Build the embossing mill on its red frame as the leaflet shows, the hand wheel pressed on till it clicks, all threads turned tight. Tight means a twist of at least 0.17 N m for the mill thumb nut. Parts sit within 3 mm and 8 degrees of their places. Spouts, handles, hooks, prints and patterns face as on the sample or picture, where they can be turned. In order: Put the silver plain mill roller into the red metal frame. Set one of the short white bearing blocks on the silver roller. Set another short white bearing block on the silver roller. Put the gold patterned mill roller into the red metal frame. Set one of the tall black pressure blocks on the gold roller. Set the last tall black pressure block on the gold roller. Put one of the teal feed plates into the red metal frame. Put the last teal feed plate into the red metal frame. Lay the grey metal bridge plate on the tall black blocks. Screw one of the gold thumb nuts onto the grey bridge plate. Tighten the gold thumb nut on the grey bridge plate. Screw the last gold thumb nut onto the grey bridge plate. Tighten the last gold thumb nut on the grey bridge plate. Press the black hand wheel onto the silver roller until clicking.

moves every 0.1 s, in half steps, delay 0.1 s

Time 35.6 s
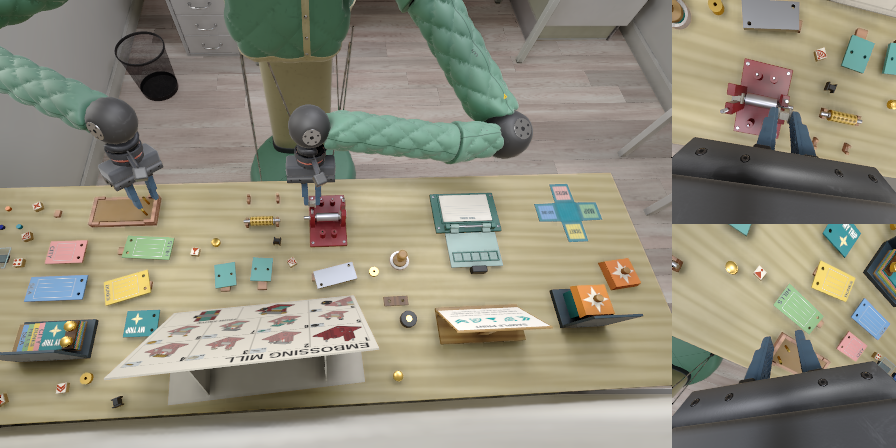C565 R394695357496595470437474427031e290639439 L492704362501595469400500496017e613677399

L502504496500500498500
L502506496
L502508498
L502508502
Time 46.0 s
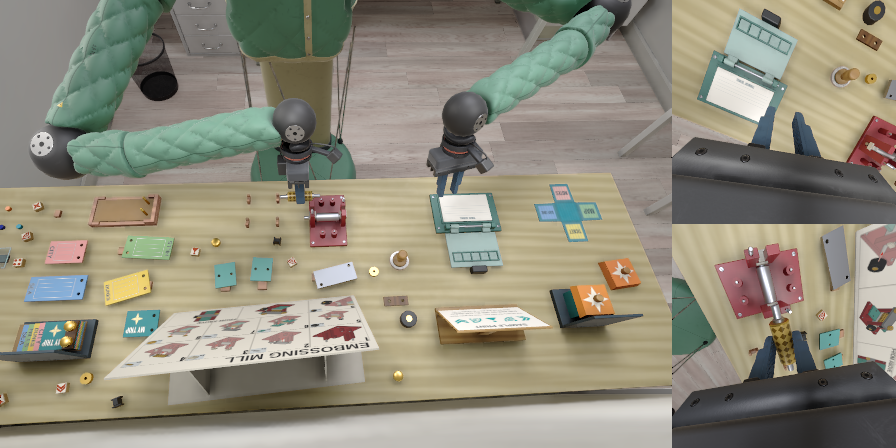C565 R485698362501597474505474404024e360664373 L575694364509595471403501475025e666639462

R571520495e572500473
R538536497
R512538497
R500534500
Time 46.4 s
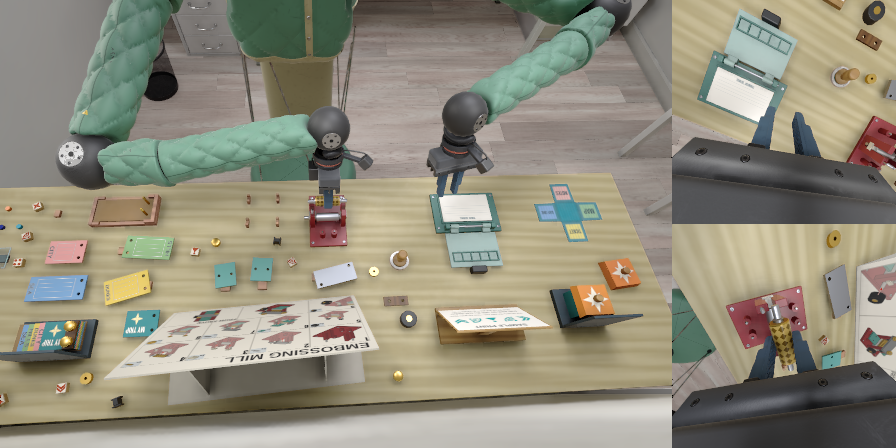C565 R502701361501597474505474403024e376662366 L575694364509595471403501475025e666640462

R496520502
R498506504
hold
hold
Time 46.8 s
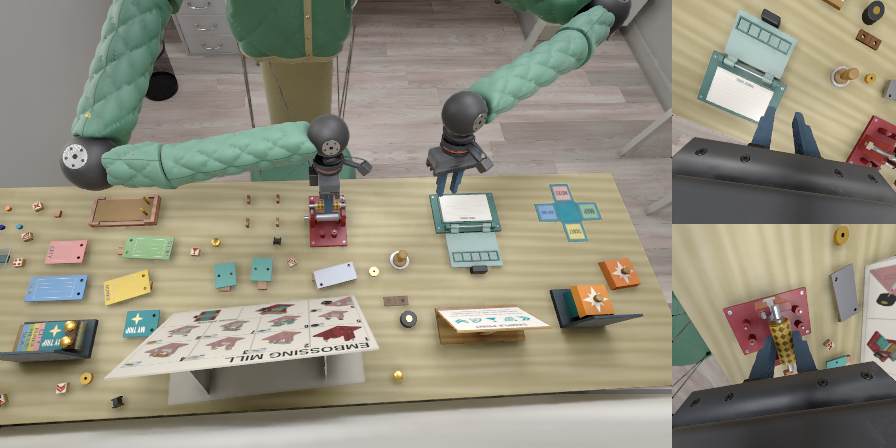C565 R502707361501597474505474404024e376664366 L575694364509595471403501475025e666639462

hold
R498498500
R498502500498502500500
R498504502
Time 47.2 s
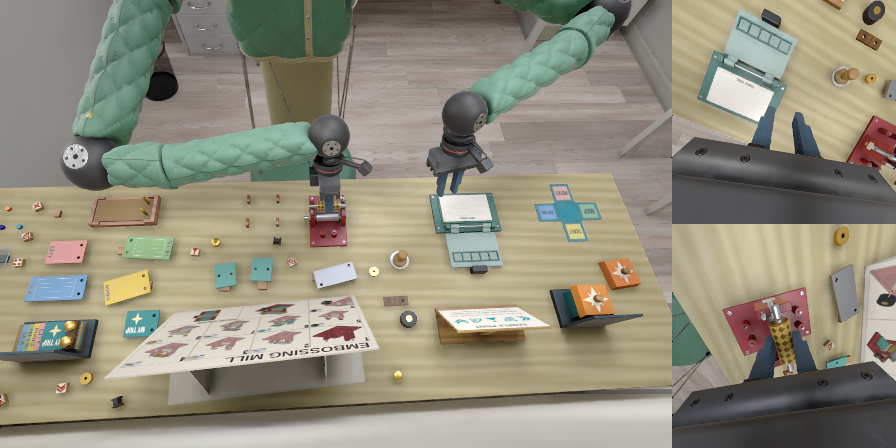C565 R502708361501597474504474404024e376665366 L575694364509595471403501475025e666640462

R500506504
R500506502
R498506502
R498506502
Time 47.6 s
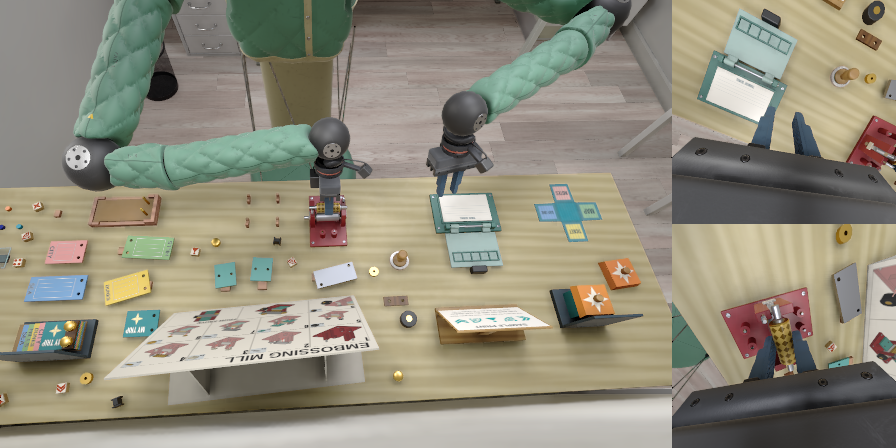C565 R502710361501596473504473404024e377666367 L575694364509595471403501475025e666639462

R498506502
R498506502
R498506502
R498508502
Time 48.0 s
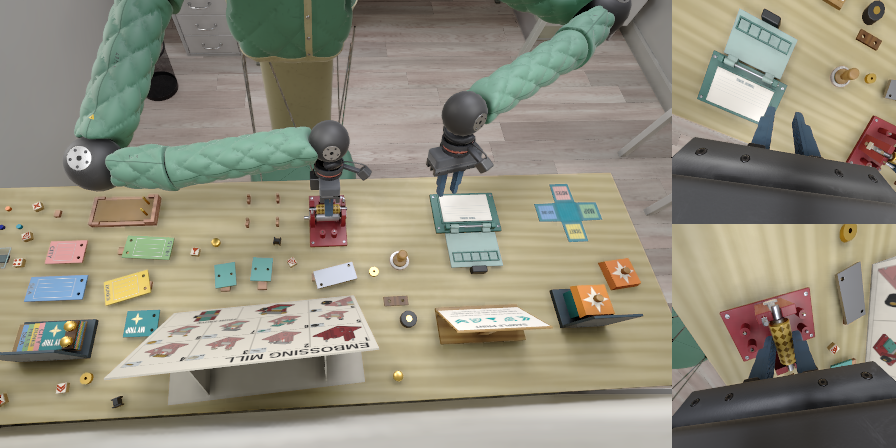C565 R502712361501596473504473404024e376667367 L575694364509595471403501475025e666640462

R498506502
R498506502
R498506502
R498506502
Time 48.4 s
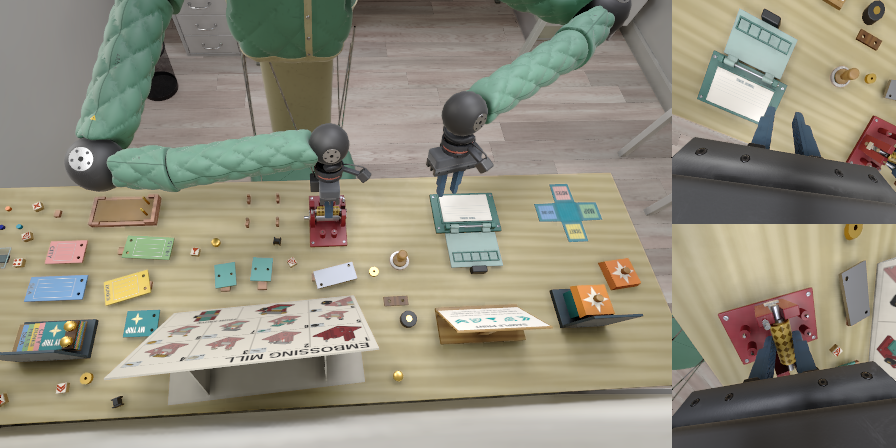C565 R502715361501596473504473404024e376668368 L575694364509595471403501475025e666640462

R498506502
R498506502
R498504502
R498500502
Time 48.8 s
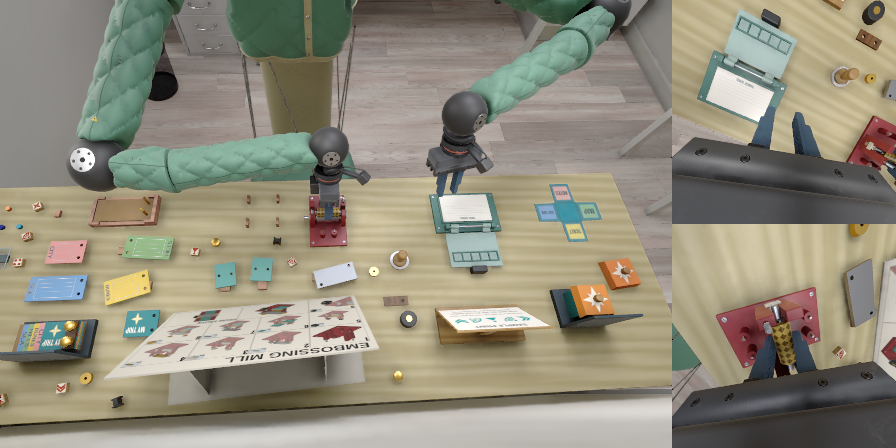C565 R502717361501596473504473404024e376669368 L575694364509595471403501475025e666640462

hold
hold
R498496502
hold
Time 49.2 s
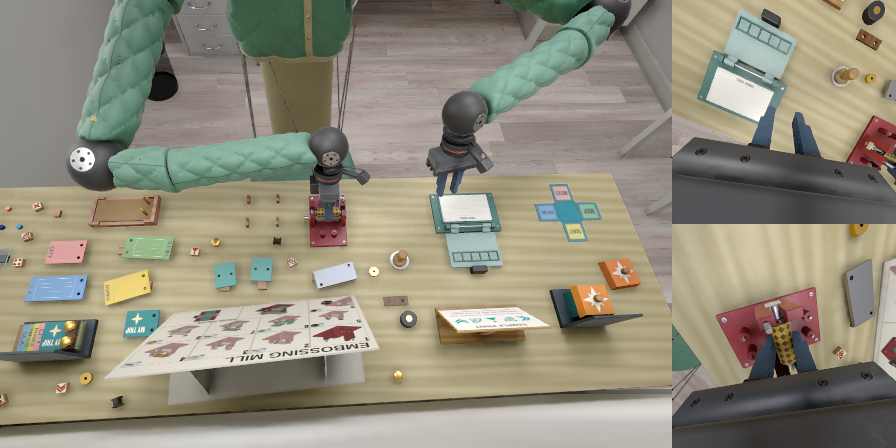C565 R502717361501596473504473404024e376669369 L575694364509595471403501475025e666640462

hold
hold
R498494502
hold
hold
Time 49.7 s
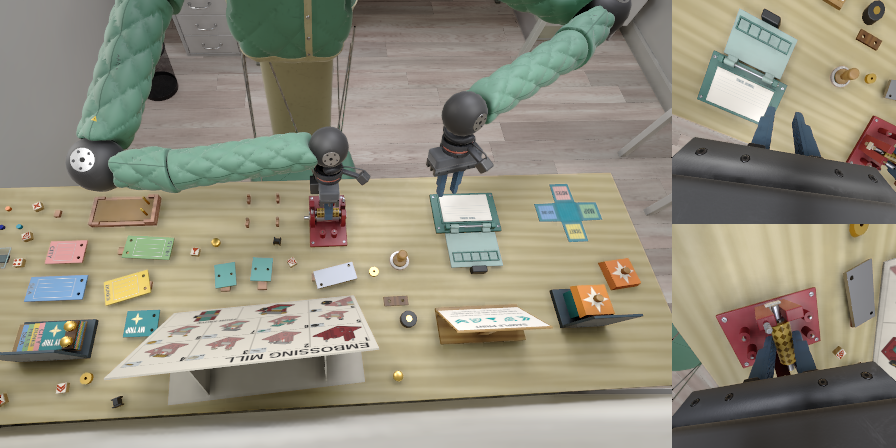C565 R502717361501596473504473404024e376669368 L575694364509595471403501475025e666640462

hold
R498498502500500500510
R498498502500500500508
hold
hold
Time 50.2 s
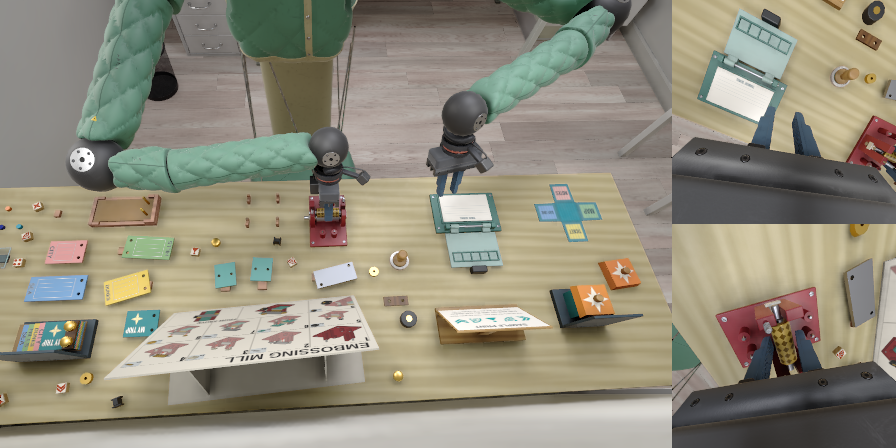C565 R502717361501596474504474404034e376669368 L575694364509595471403501475025e666639462

hold
hold
R500478502
R498454502500502498500
R490424499500514496500
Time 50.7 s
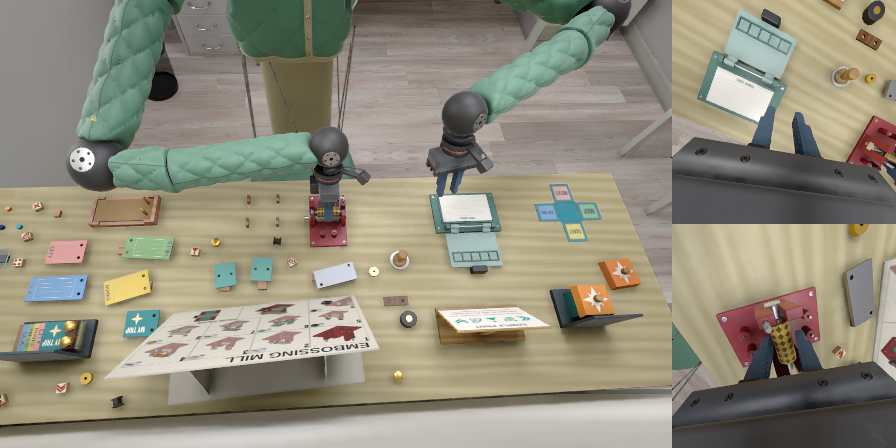C565 R502716361501596474504474404032e376668368 L575694364509595471403501475025e666640462

R478410494498528494500
R467432490499544488500
R455462485497560484500e464478503
R449482484497566484500e459482507
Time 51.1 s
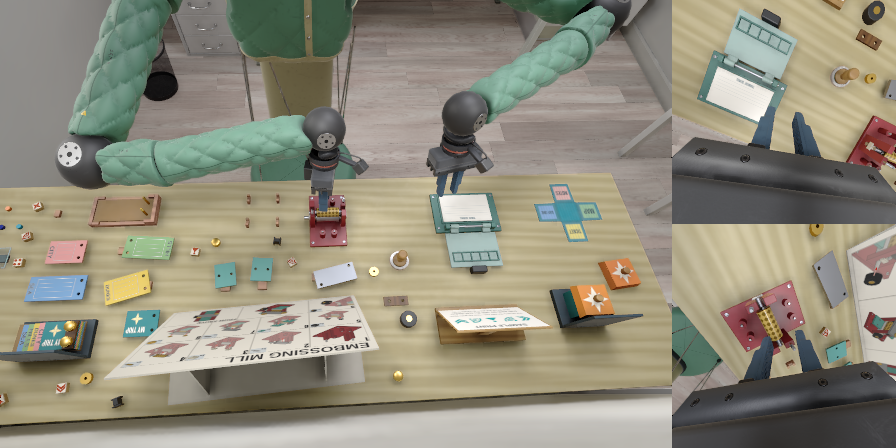C565 R498700359501596473483473405032e373664367 L575694364509595471403501475025e666639462

R451486482497568482500e463508517
R453496483497568482500e466524524
R451504482497566482500e463498517
R451514484497566482500e459500519
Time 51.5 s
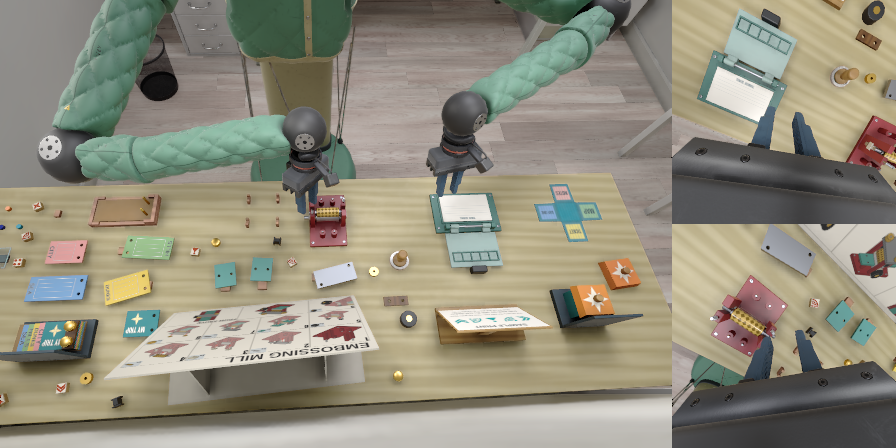C565 R488698355499596471436477427032e364664371 L575694364509595471403501475025e666640462

R451522484497566482500
R451530484495566482500
R453536485495564482500
R455540485495562482500
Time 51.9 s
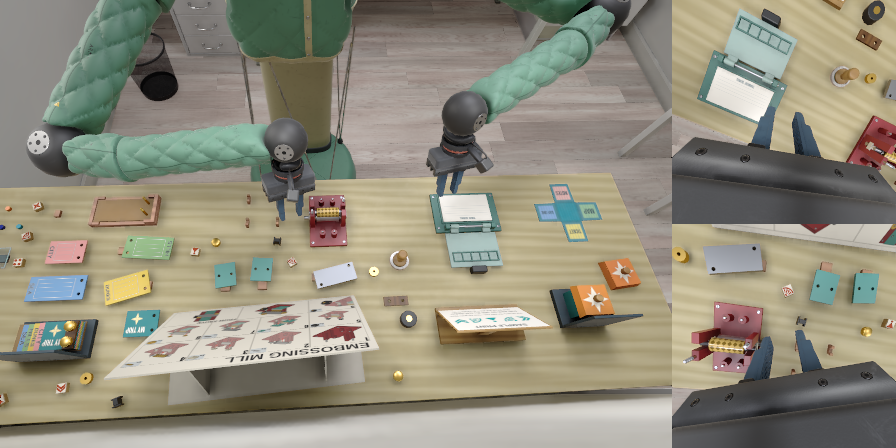C565 R478702351498595470406488468032e355668377 L575694364509595471403501475025e666640462

R457540485495560482500
R471542488497538488500
R485542491498518494500
R494526496
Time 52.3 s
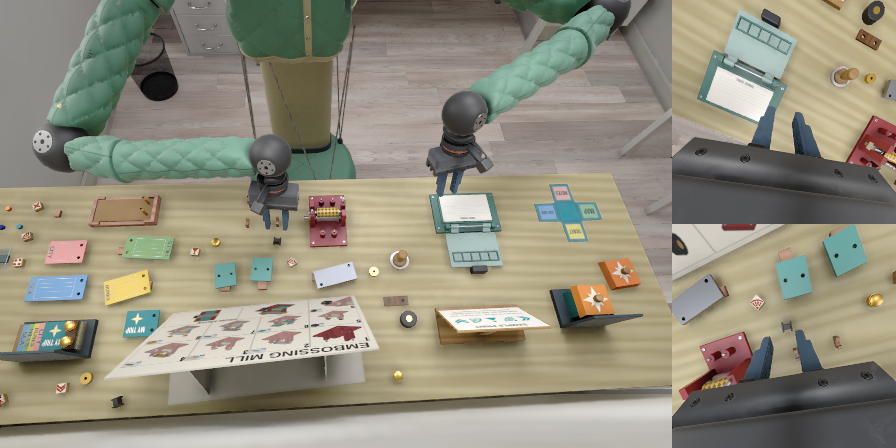C565 R470711348497595468400499506032e348678386 L575694364509595471403501475025e666640462

R498508500
hold
hold
R496506500
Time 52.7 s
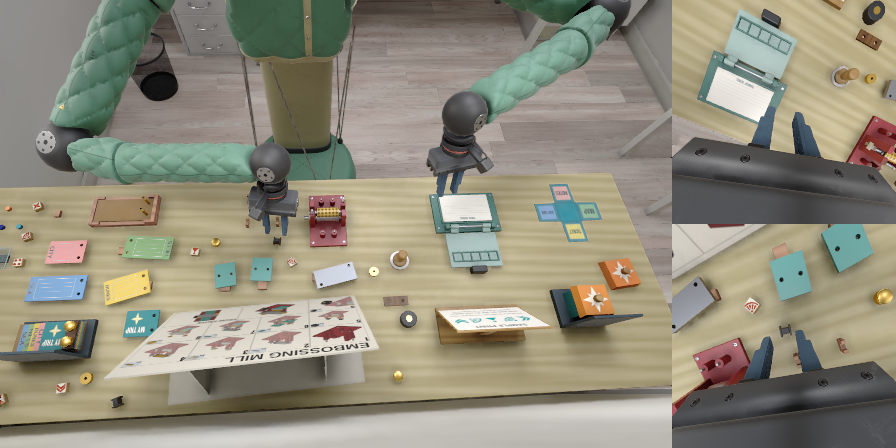C565 R469716347497595468401500510032e348680388 L575694364509595471403501475025e666640462

R496518498500498500500
R496530496500496500500
R496536494
R496532496
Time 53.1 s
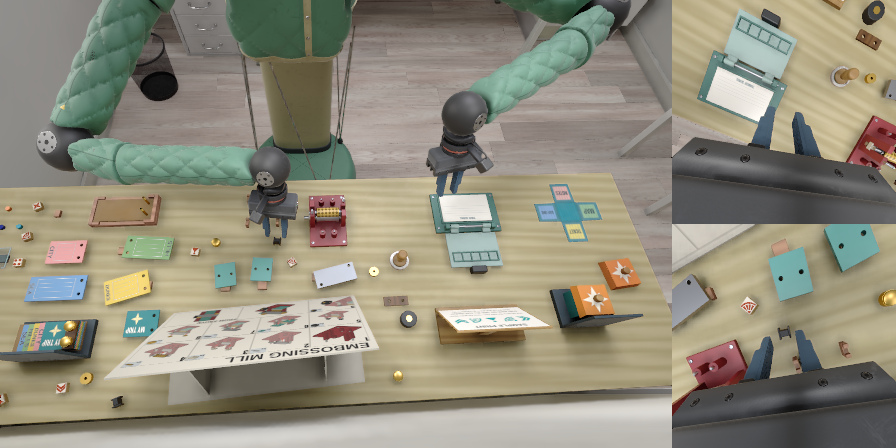C565 R468719346497595468400500509032e347681389 L575694364509595471403501475025e666640462

R498524498
R498510500
R498502502
hold
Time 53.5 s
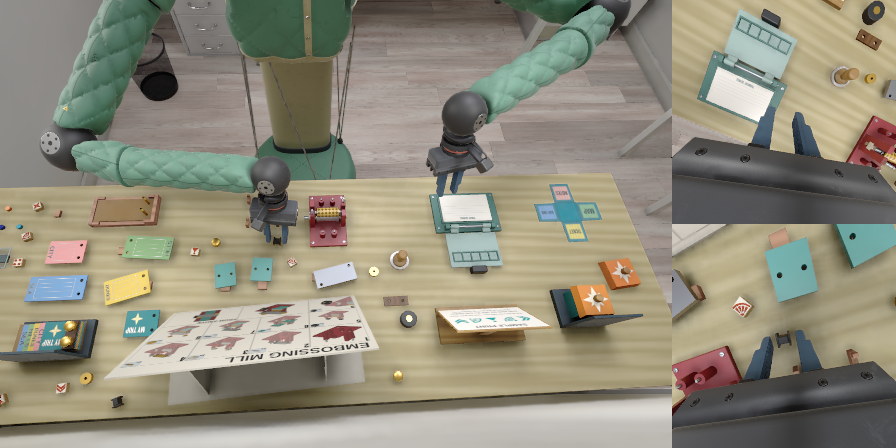C565 R468726345497595468400500509032e347683390 L575694364509595471403501475025e666640462

hold
R500498502500500500476
hold
R498496502
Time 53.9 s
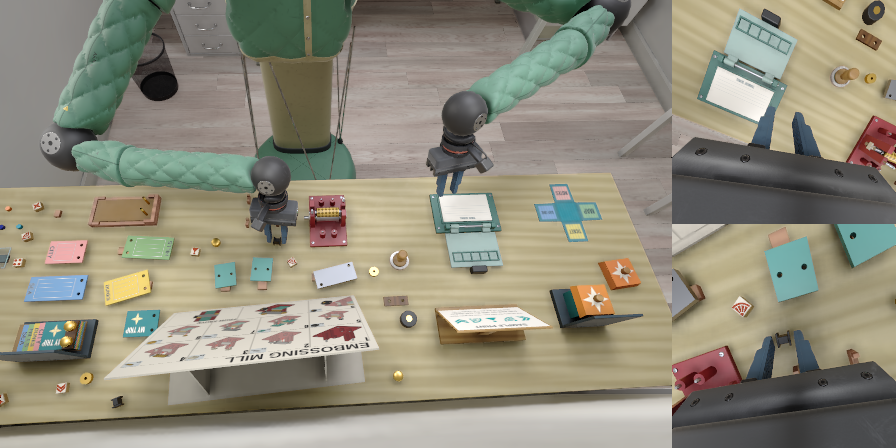C565 R468726345497595468400500509019e347683390 L575694364509595471403501475025e666640462

Re502494494
hold
hold
R500478502
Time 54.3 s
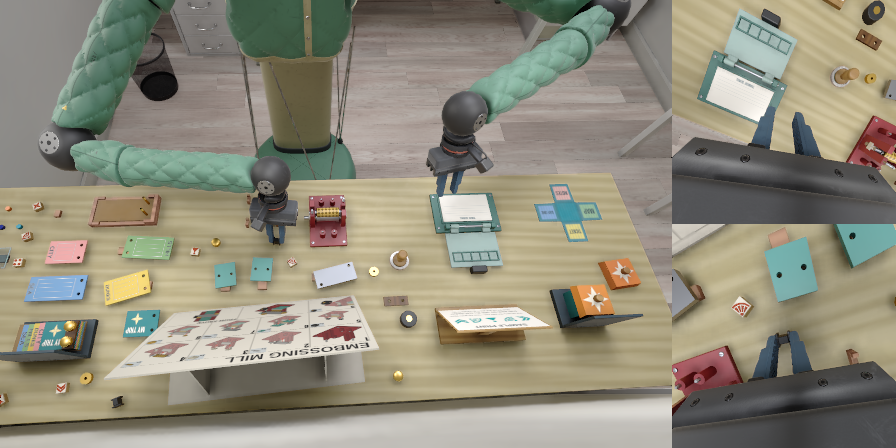C565 R468726345497595468400500509017e347682390 L575694364509595471403501475025e666640462

R504454502
R523428510498498500500
R547412519500496500500
R564406527500494502500
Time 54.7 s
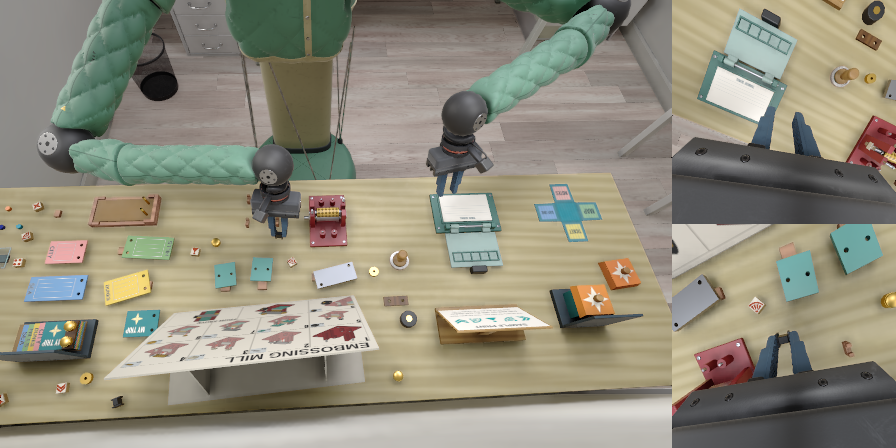C565 R472714346498595468400500507017e349680387 L575694364509595471403501475025e666640462

R576406530500494500500
R588420534500492500500
R597438539500492500500e604476445
R603472540500492500500e595440437
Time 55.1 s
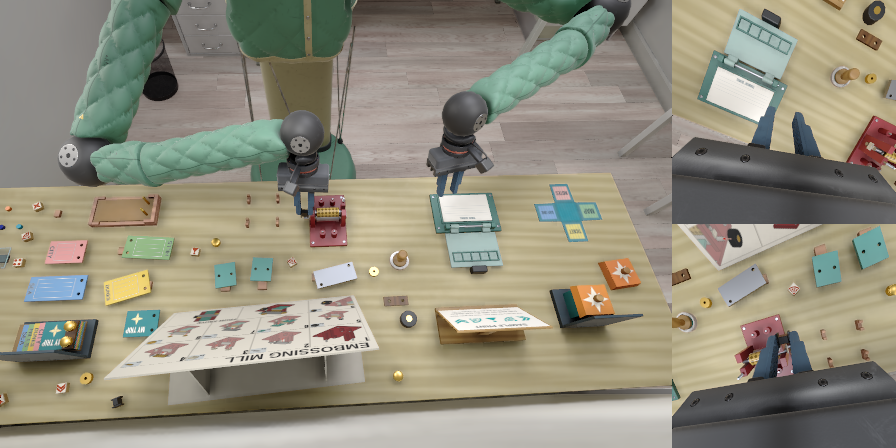C565 R490696353499595468400500502017e366676375 L575694364509595471403501475025e666640462

R601502539500492500500e585406434
R580520532500492500500e568420451
R549528522e544474479
R523536514500498498500e524510498
